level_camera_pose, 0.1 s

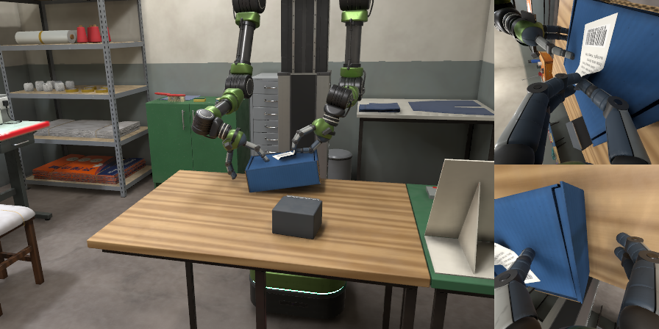R -6 473 1489, 44 89 -8, -88 45 15, 122, tips 0 -73 144, 12 66 146, -12 66 147. L 167 398 1477, -85 51 -16, 50 86 9, 0, tips 0 11 147, 12 -3 144, -12 -8 148. Base. Camera 1344, -1 30 96, 100 2 0
R498618622544589492412545515122t500500500i500500500m500500500 L542599619415551484550586509000t500500500i500500500m500500500 B500500500

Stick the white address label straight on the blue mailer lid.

R499621623540592493410540516106t500527506 L542599619415550484549586509000t500484492i500502499m500510495
